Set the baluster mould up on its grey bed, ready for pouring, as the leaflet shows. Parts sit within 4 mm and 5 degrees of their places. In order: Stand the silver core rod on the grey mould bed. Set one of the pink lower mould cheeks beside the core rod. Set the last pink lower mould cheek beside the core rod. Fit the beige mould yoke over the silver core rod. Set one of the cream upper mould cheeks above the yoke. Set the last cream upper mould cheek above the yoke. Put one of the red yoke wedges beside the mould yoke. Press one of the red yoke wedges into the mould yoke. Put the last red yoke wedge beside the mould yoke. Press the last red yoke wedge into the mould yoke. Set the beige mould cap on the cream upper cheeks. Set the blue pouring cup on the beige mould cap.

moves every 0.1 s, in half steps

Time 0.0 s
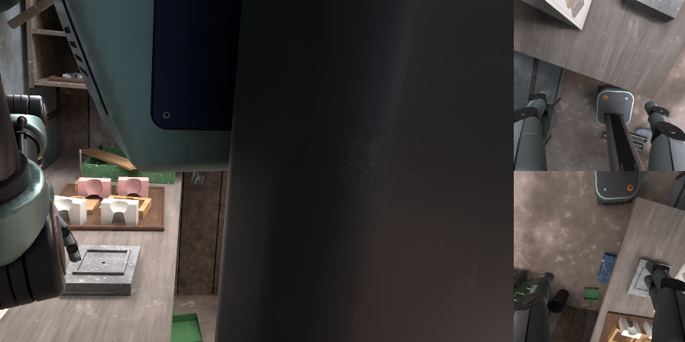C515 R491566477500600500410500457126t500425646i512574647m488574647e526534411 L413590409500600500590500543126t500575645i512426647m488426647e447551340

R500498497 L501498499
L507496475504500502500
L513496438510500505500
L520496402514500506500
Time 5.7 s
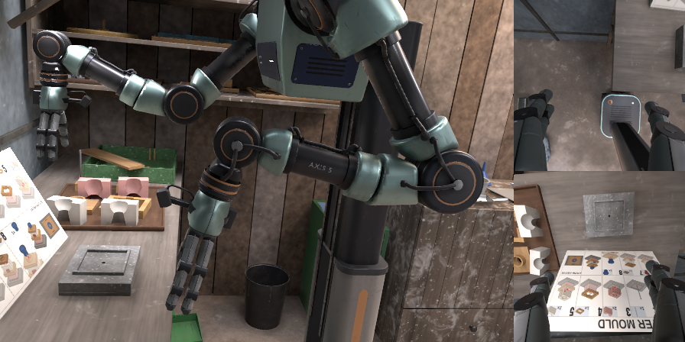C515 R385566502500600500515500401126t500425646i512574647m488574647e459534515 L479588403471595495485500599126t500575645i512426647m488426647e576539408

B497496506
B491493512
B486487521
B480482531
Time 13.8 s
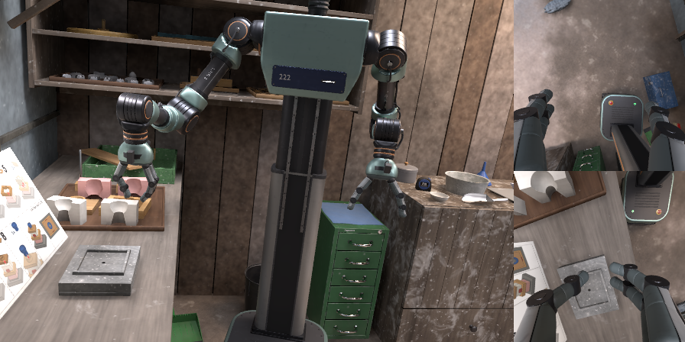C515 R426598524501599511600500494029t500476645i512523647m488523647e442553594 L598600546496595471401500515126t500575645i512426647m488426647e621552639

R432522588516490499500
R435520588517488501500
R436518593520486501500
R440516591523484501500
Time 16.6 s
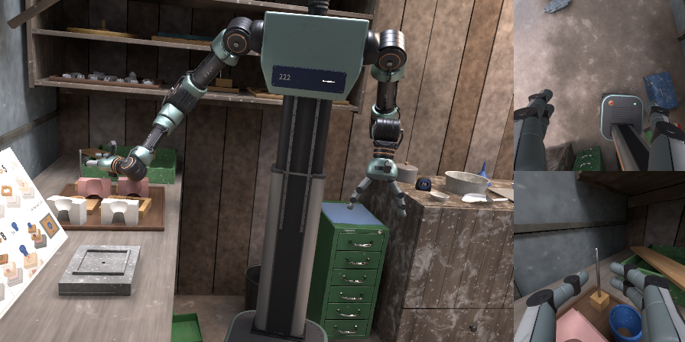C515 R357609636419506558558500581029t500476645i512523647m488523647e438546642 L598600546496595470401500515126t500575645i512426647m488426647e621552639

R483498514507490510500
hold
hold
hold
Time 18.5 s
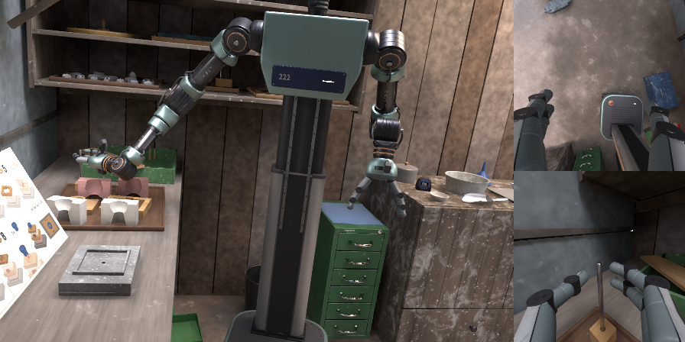C515 R344608644416500555555500584029t500476645i512523647m488523647e436546638 L598600546496595470401500515126t500575645i512426647m488426647e621552639

hold
hold
Rt500501500i500499500m500499500
R503498500501500499500t500503499i500498499m500498499
R501498499t500506499i500495499m500495499
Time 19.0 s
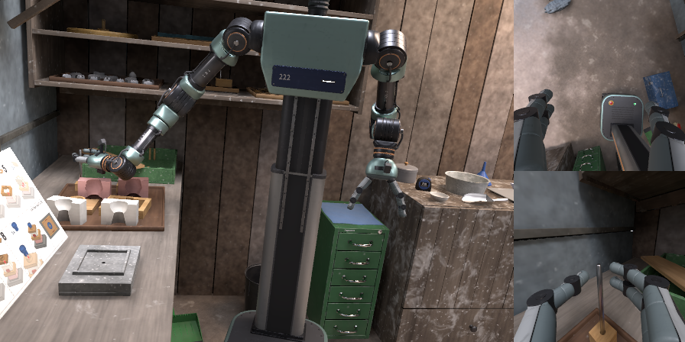C515 R343608645416500555555500584028t500477645i512522647m488522647e435546638 L598600546496595470401500515126t500575645i512426647m488426647e621552639

Rt500505500i500495500m500495500
hold
Rt500503501i500496501m500496501
Rt500504500i500496500m500496500
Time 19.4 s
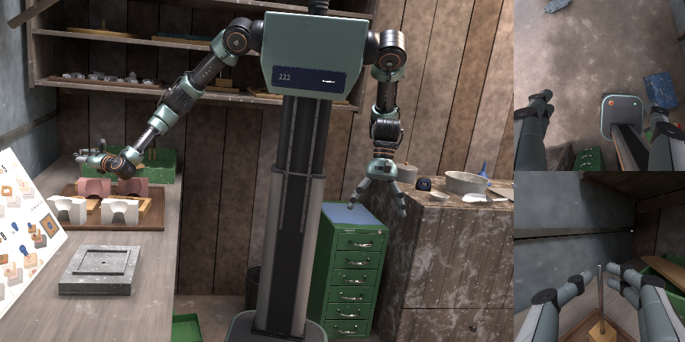C515 R343608645416501555555499584018t500482645i512517647m488517647e435546637 L598600546496595470401500515126t500575645i512426647m488426647e621552639

Rt500505500i500495500m500495500
Rt500505500i500495500m500495500
Rt500505500i500495500m500495500
Rt500505500i500495500m500495500
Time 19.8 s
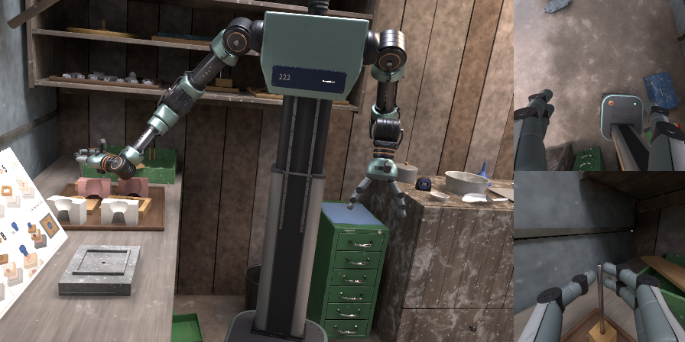C515 R343608645416501555555499584007t500488645i512512647m488512647e435546637 L598600546496595470401500515126t500575645i512426647m488426647e621552639

Rt500505500i500495500m500495500
Rt500501499i500499499m500499499
Rt500504498i500497498m500497498
Rt500508496i500494497m500494497
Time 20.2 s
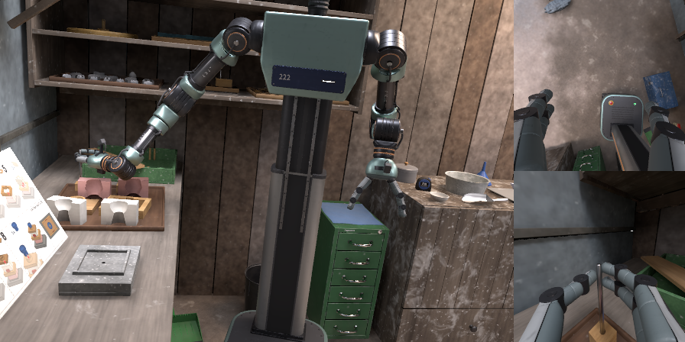C515 R343608645416501555555499584005t500488646i512511647m488511647e435546637 L598600546496595470401500515126t500575645i512426647m488426647e621552639

Rt500509496
Ri500494498m500494498
hold
hold
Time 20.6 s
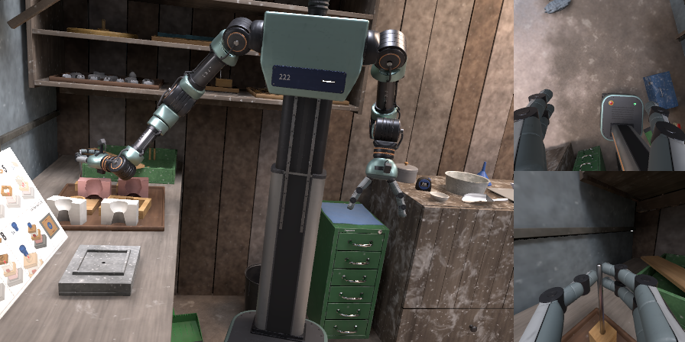C515 R343608645416501555555499584003t500490645i512510646m488510646e435546637 L598600546496595470401500515126t500575645i512426647m488426647e621552639

R500466500
R500434500501498501500
R500412494501490501500
R505412482500482500500
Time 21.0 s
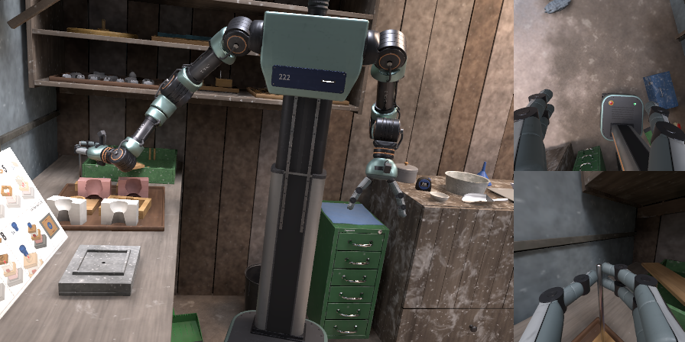C515 R343598644415500553553499585003t500490645i512510646m488510646e430536646 L598600546496595470401500515126t500575645i512426647m488426647e621552639

R506416451500474500500
R510432422501468501500
R513450400501466501500
R518464390500466500500
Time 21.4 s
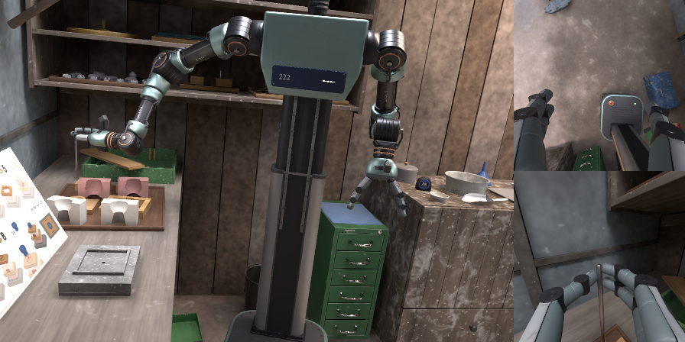C515 R344584630406500533533499594003t500490645i512510646m488510646e420518650 L598600546496595470401500515126t500575645i512426647m488426647e621552639

R521476387500466500500
R525484389499468501500
R528490392500470503500
R531492389501470501500
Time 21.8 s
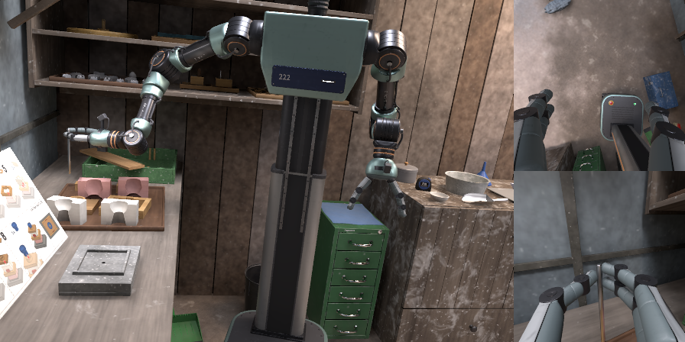C515 R348581607401500512512499599003t500490645i512510646m488510646e420519648 L598600546496595470401500515126t500575645i512426647m488426647e621552639

R533496392500472500500
R538498394500474500500
R542502390500474500500
R543504394500476500500
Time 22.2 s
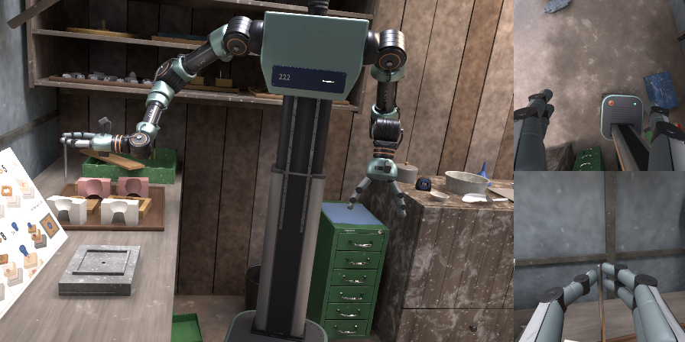C515 R355581584400500493493499600003t500490645i512510646m488510646e425529647 L598600546496595470401500515126t500575645i512426647m488426647e621552639

R547504395500478500500
R550506396500480500500
R553508396500480500500
R554510397500482500500
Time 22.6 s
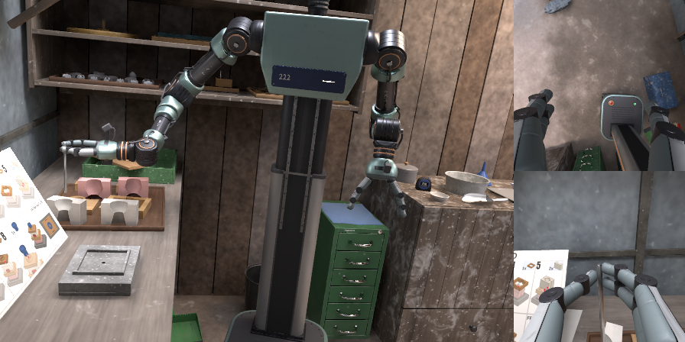C515 R365583562402501479479499598003t500490645i512510646m488510646e435543642 L598600546496595470401500515126t500575645i512426647m488426647e621552639

R556510401500484500500
R558510404500486500500
R564512405500486500500
R567514405500486500500
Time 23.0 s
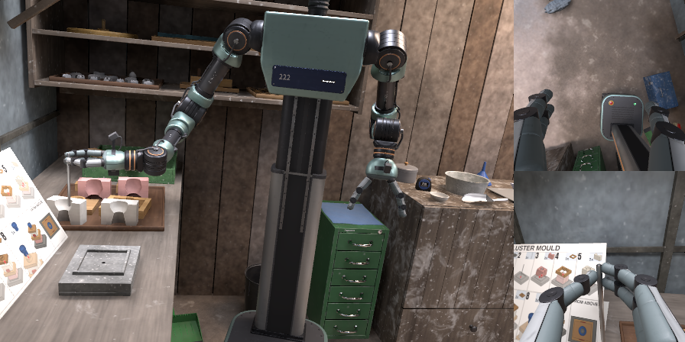C515 R377585542405501470470499595003t500490645i512510646m488510646e448556632 L598600546496595470401500515126t500575645i512426647m488426647e621552639

R567514407500488500500
R568514409500490500500
R572516410500492500500
R575518413500492500500
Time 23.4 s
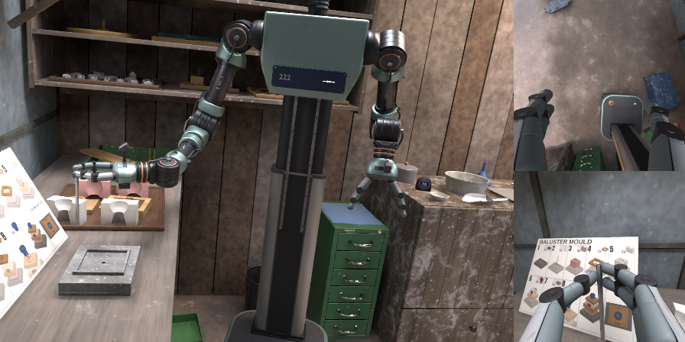C515 R391589522407500463463499593003t500490645i512510646m488510646e462564618 L598600546496595471401500515126t500575645i512426647m488426647e621552639

R578518416500494500500
R579520421500494500500
R582522423
R582524429
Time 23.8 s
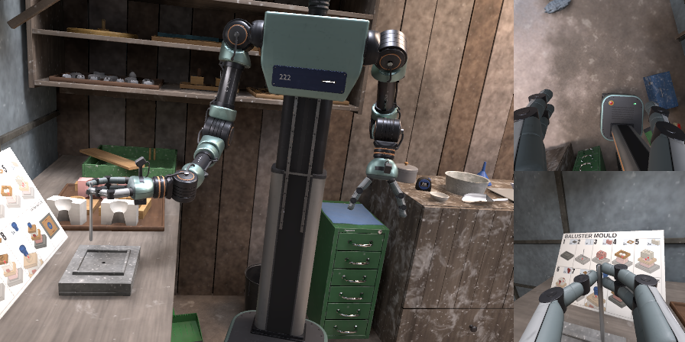C515 R407593505408500460460499592003t500490645i512510646m488510646e475566602 L598600546496595471401500515126t500575645i512426647m488426647e621552639

R571524442
R552524459500498500500
R530516480
R510506496
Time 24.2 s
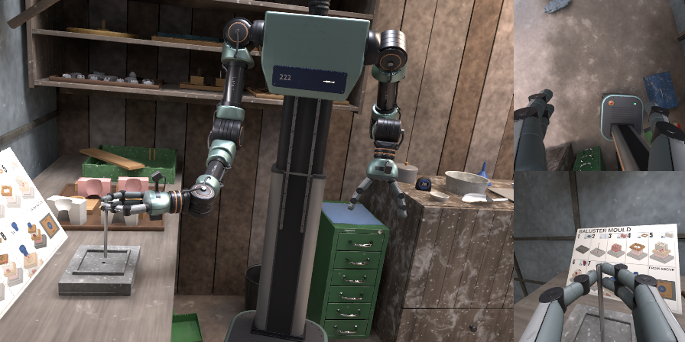C515 R419598496409500460460499591003t500490645i512510646m488510646e483565591 L598601545496595471401500515126t500575645i512426647m488426647e621552639

R500500503
hold
hold
R497498503
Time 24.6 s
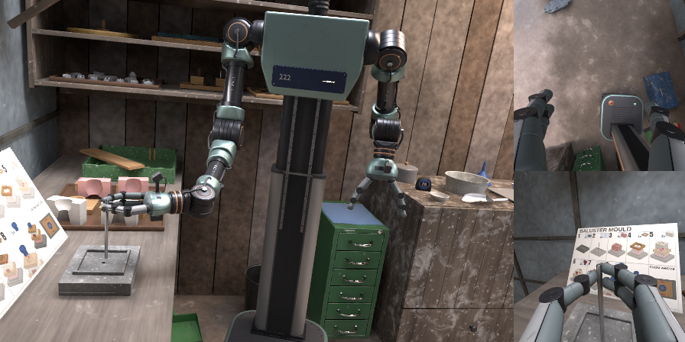C515 R419598496409500459459499591003t500490645i512510646m488510646e483564591 L598600546496595471401500515126t500575645i512426647m488426647e621552639

R494498503497500500500
R493500501
R494500503
R497504503499500501500
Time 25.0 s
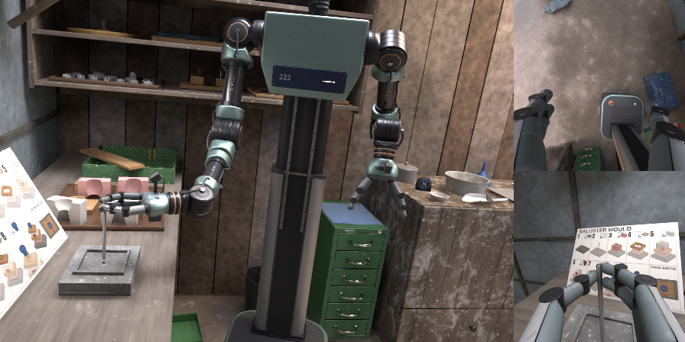C515 R418598496409500459459500591003t500490645i512510646m488510646e482564591 L598600545496595471401500515126t500575645i512426647m488426647e621552639

R498506504
R500508503
R501508501
R500508500
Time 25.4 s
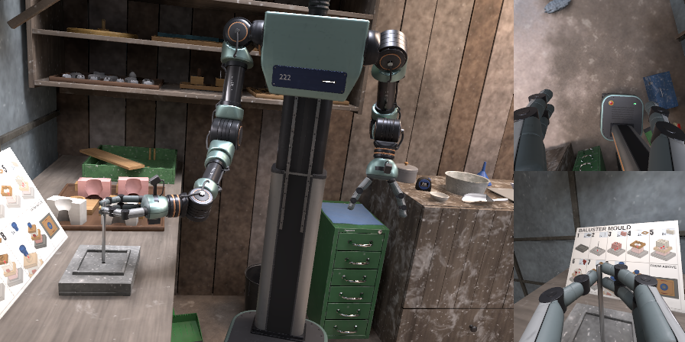C515 R417600496409499459459500591003t500490645i512510646m488510646e481564589 L598600545496595471401500515126t500575645i512426647m488426647e621552639

R500508500
R500510503
R501510504
R500510503
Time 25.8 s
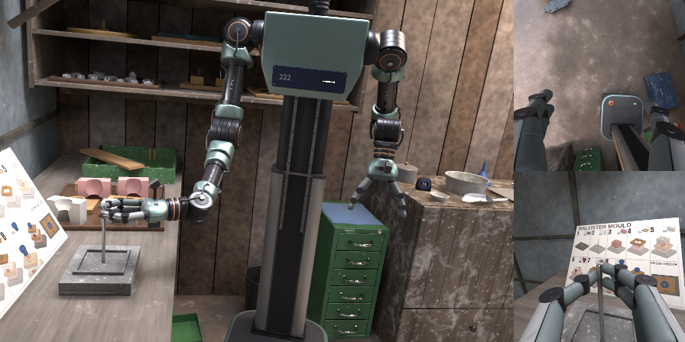C515 R417603496409499459459500591003t500490645i512510646m488510646e481563588 L598600545496595471401500515126t500575645i512426647m488426647e621552639

R501508501
R500508503
R500510503
R500510503
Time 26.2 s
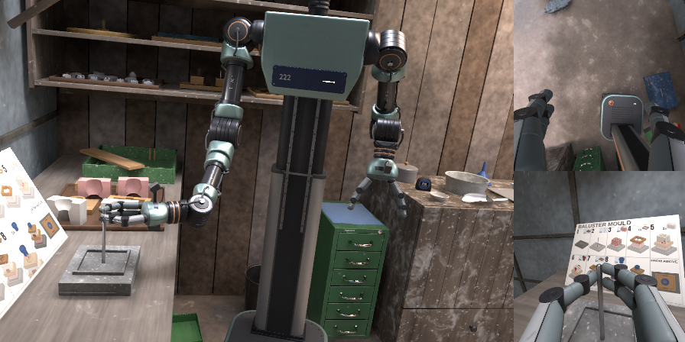C515 R417605496409499459459500591003t500490645i512510646m488510646e481563586 L598600545496595471401500515126t500575645i512426647m488426647e621552639

R501508501
R501508501
R499508501
R500504503
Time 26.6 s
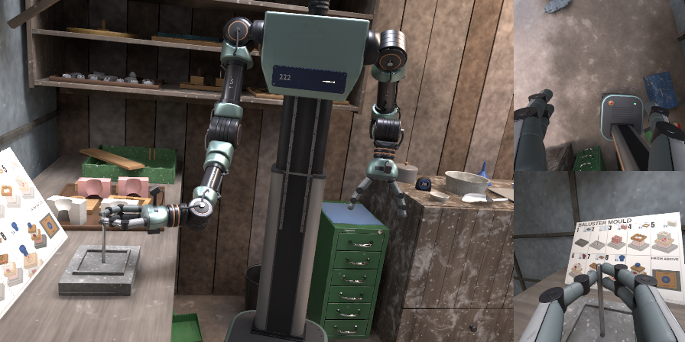C515 R417607496409499459459500591003t500490645i512510646m488510646e481562584 L598600545496595471401500515126t500575645i512426647m488426647e621552639

hold
R500498503
hold
hold
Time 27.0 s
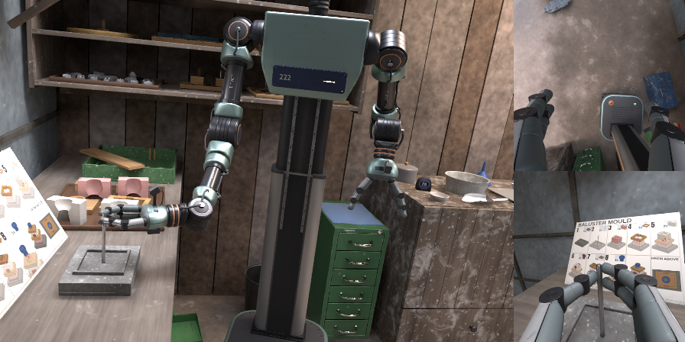C515 R417607496409499459459500591003t500490645i512510646m488510646e481562584 L598600546496595471401500515126t500575645i512426647m488426647e621552639

hold
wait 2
R503498503t500505498i500496498m500496498
R501496501t500501500i500499500m500499500
Rt500499500i500501500m500501500
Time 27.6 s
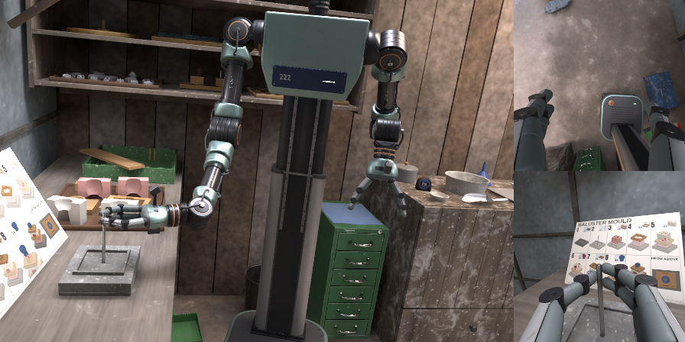C515 R418607496409499459459500591005t500489646i512511647m488511647e481562584 L598600545496595471401500515126t500575645i512426647m488426647e621552639

R500494503t500497500i500503500m500503500
R500494503t500496500i500504500m500504500
R500494503t500494500i500506500m500506500
Rt500491500i500508500m500508500
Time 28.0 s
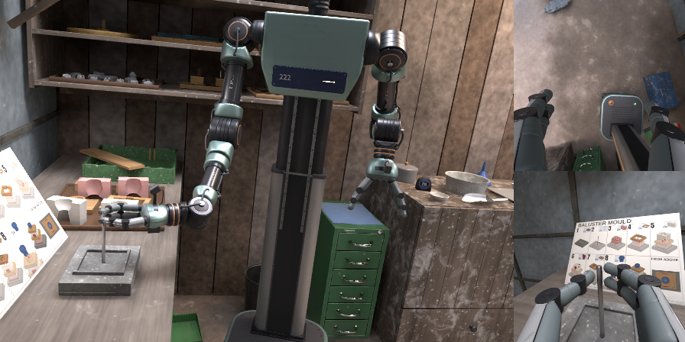C515 R417606496409499459459500591014t500484646i512515647m488515647e481562585 L598600546496595471401500515126t500575645i512426647m488426647e621552639

Rt500493500
hold
hold
Ri500501500m500501500
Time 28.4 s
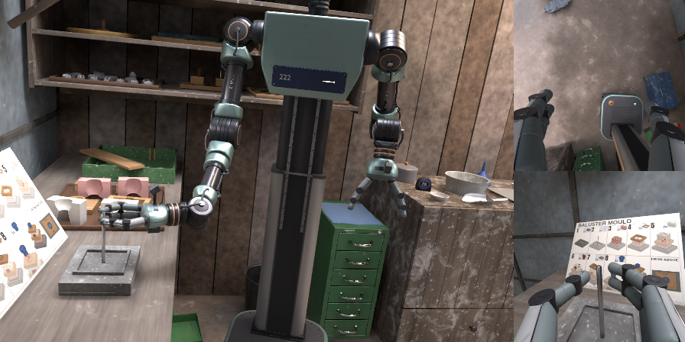C515 R417606496409499459459500591025t500478646i512520647m488520647e481562585 L598600545496595471401500515126t500575645i512426647m488426647e621552639

hold
R500498503
R498498504
hold
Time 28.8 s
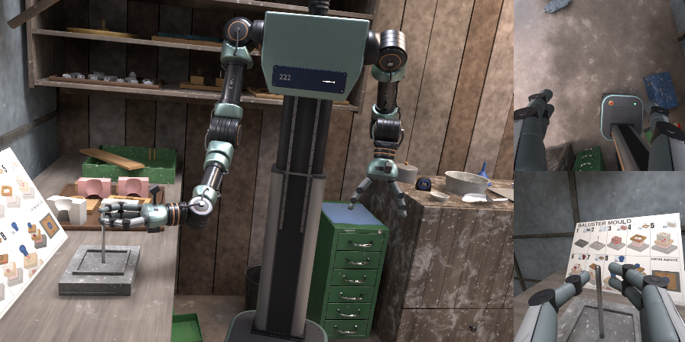C515 R417606496409499459459500591025t500478646i512521647m488521647e481562585 L598600545496595471401500515126t500575645i512426647m488426647e621552639

hold
hold
hold
R522492518t500492500i500508500m500508500
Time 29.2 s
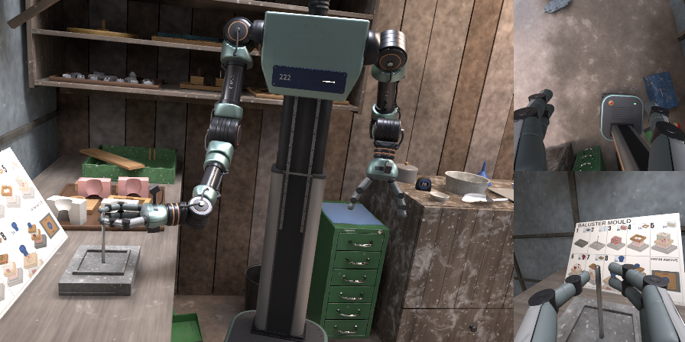C515 R417606496409499459459500591026t500478646i512521647m488521647e481562585 L598600545496595471401500515126t500575645i512426647m488426647e621552639

R540488540t500483500i500517500m500517500
R533494570500502500500t500476500i500524500m500524500
R505500591500504500500t500473500i500527500m500527500
R481510605500506497500t500473500i500528500m500528500
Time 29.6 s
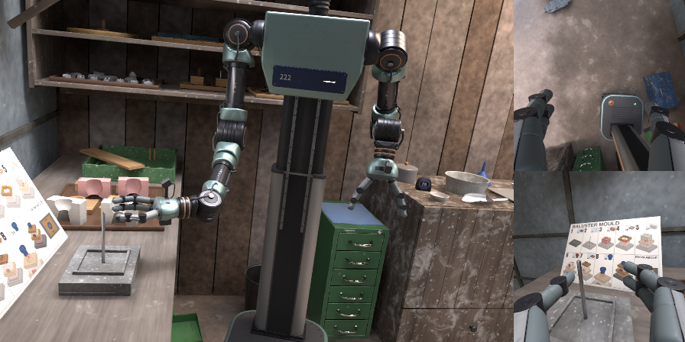C515 R422606511408500461461500592078t500452646i512547647m488546647e485567600 L599600546495595471401500515126t500575645i512426647m488426647e621552639

R467514611502508496500t500479500i500523500m500523500
R458514610502512496500t500486499i500515499m500515499
R455512610503514494500t500491499
R453508607503518492500
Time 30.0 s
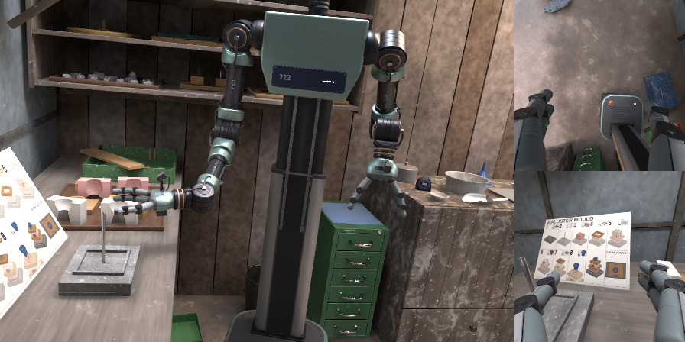C515 R413609533405505468468500595115t500433646i512565647m488565647e482568618 L598600546496595471401500515126t500575645i512426647m488426647e621552639

R450506607502522490500
R450504602500526489500t500501500
R448506603503530486500t500501500
R449504597503532483500
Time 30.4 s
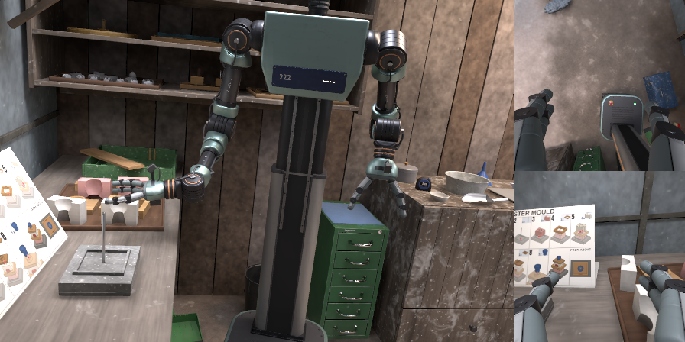C515 R403610555402514487486500599116t500433645i512566647m488566647e474565630 L598600546496595470401500515126t500575645i512426647m488426647e621552639

R449502597502536482500
R450500590501536483500
R453498582501536483500
R456498576499538482500
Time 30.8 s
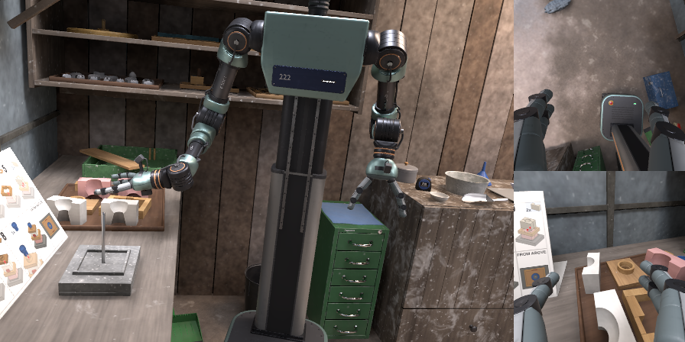C515 R392611573404526511511500599116t500433645i512566647m488566647e463561637 L598600546496595470401500515126t500575645i512426647m488426647e621552639

R458496572496538481500
R461496569495538483500
R462496565495538483500
R464496561494538481500
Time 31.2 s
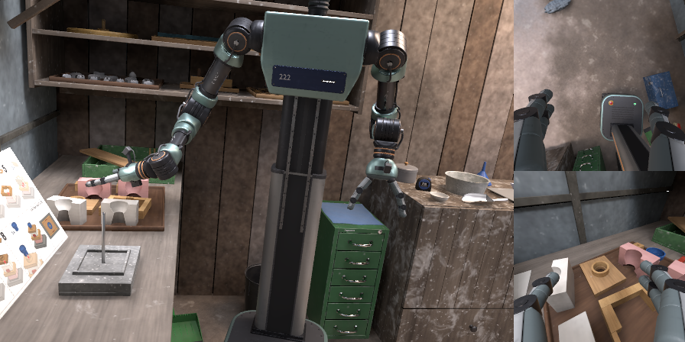C515 R384610588414538534537500593116t500433645i512566647m488566647e450555638 L598600546496595470401500515126t500575645i512426647m488426647e621552639

R464496558492536483500
R466498554492536483500
R466498554491538484500
R467496553489538485500
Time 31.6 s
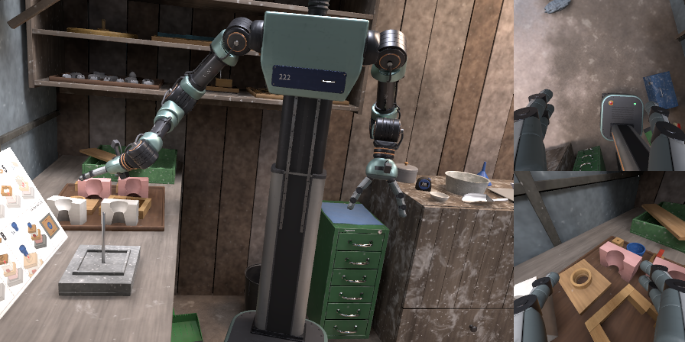C515 R377610599430550551559500581116t500433645i512566647m488566647e436546638 L598600546496595470401500515126t500575645i512426647m488426647e621552639

R470496553488536484500
R470496553488536484500
R470496550486538485500
R473498547486538488500
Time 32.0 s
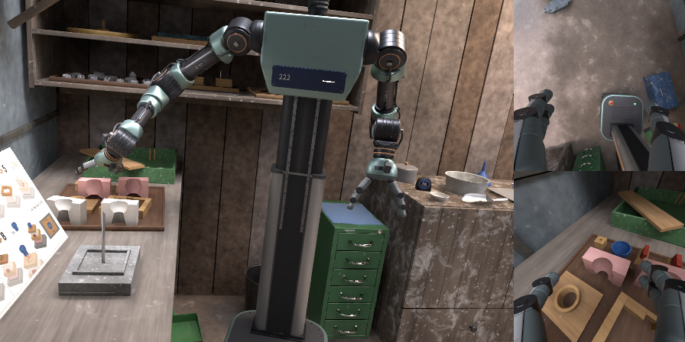C515 R371610610450561562578500563116t500433645i512566647m488566647e424534637 L598600546496595470401500515126t500575645i512426647m488426647e621552639

R472498546485538490500
R473500544485536490500
R475502543482536489500
R477508543482536492500
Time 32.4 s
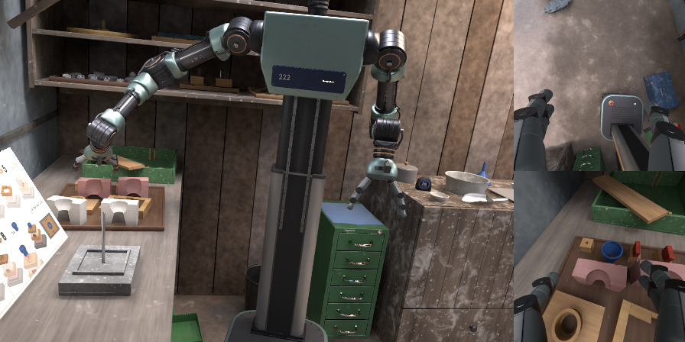C515 R366611619471571564591500541116t500433645i512566647m488566647e417523636 L598600546496595470401500515126t500575645i512426647m488426647e621552639

R479512539483536494500
R485518528486530494500
R491520517487524495500
R498514507492514497500
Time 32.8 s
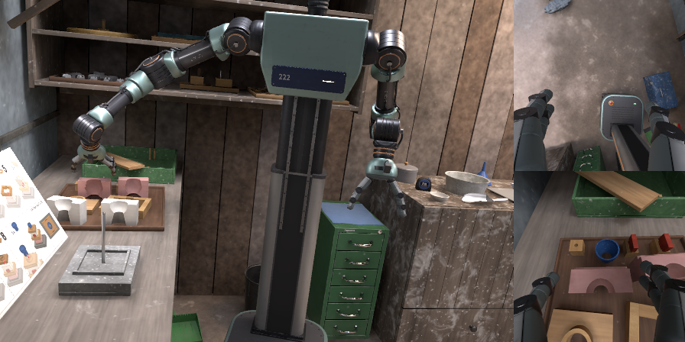C515 R363616624486577562598500522116t500433645i512566647m488566647e416522634 L598600546496595470401500515126t500575645i512426647m488426647e621552639

R501504501
hold
hold
hold
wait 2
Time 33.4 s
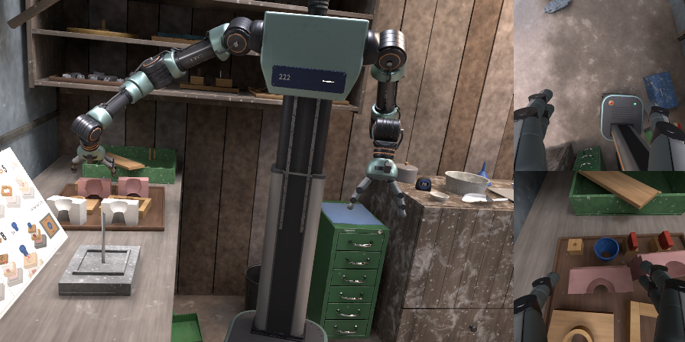C515 R363616624487578561598500521116t500433645i512566647m488566647e416523633 L598600546496595470401500515126t500575645i512426647m488426647e621552639

hold
R503524500501502501500
R503552500
R504562499
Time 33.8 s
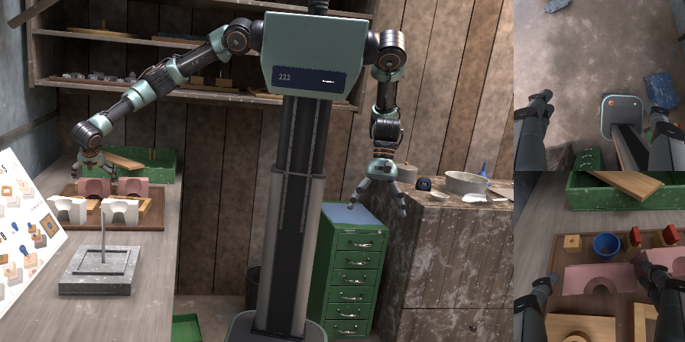C515 R363623624488578562598500520116t500433645i512566647m488566647e419530631 L598600546496595470401500515126t500575645i512426647m488426647e621552639

R501550499
R501528499
R503508500
hold
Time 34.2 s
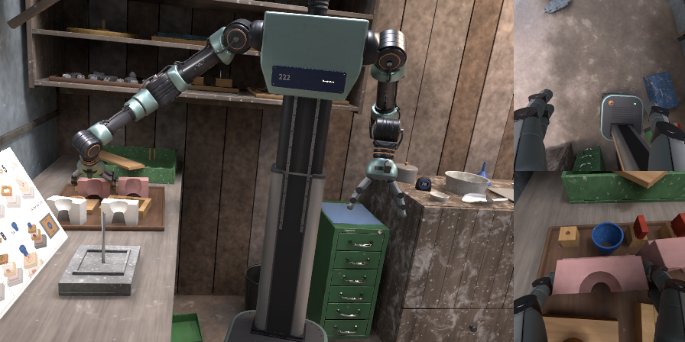C515 R363628624487577562598500521116t500433645i512566647m488566647e423537626 L598600546496595471401500515126t500575645i512426647m488426647e621552639

hold
Rt500505500i500496500m500496500
Ri500495500m500495500
Rt500505500i500495500m500495500
Rt500503500i500495500m500495500
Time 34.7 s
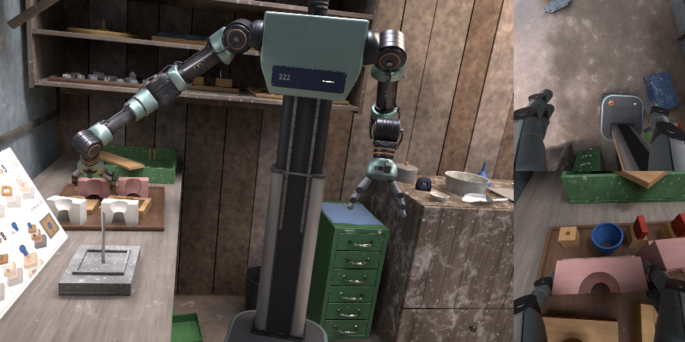C515 R363628624487578562598500521108t500437645i512561646m488561646e423537626 L598600546496595470401500515126t500575645i512426647m488426647e621552639

Rt500504501i500496501m500496501
Rt500515503i500488502m500488502
Rt500527502i500480502m500480502
Rt500529502i500478502m500478502
Rt500530500i500476501m500476501
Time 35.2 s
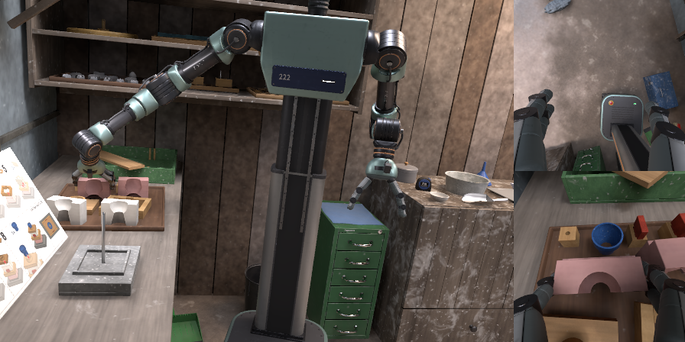C515 R363628624487578562598500521104t500439646i512560647m488560647e423536626 L598600546496595470401500515126t500575645i512426647m488426647e621552639

hold
hold
R501462501499504501500m500475501
R503426500499510501500
R503396492501520501500
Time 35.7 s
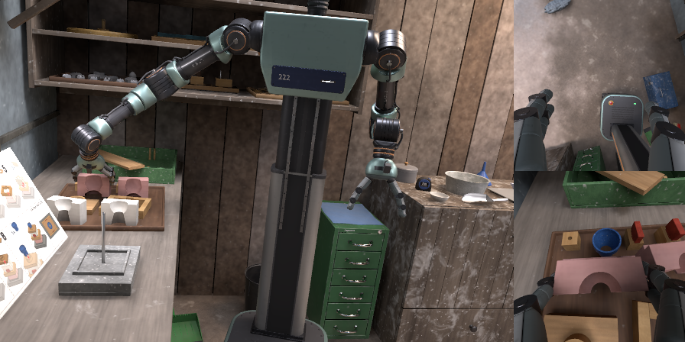C515 R363622624488578562598501518104t500439646i512560647m488560647e419530630 L598600546496595471401500515126t500575645i512426647m488426647e621552639

R512388478500532500500
R526394454500538500500
R543418435501540499500
R562452420501542499500
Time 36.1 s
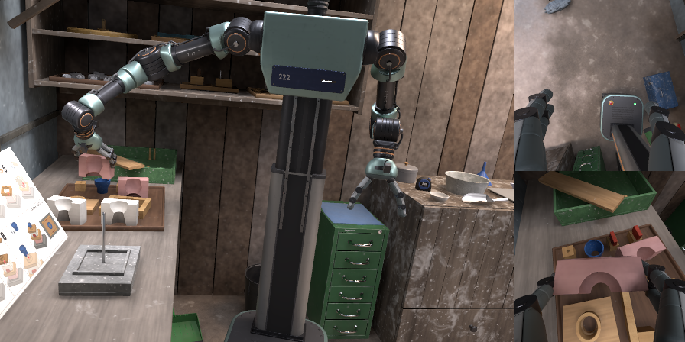C515 R368603616503578563600501494104t500439646i512560647m488560647e412516629 L598600546496595470401500515126t500575645i512426647m488426647e621552639

R575480419500542500500
R587502427500540500500
R597508434500540500500
R605508443499542499500
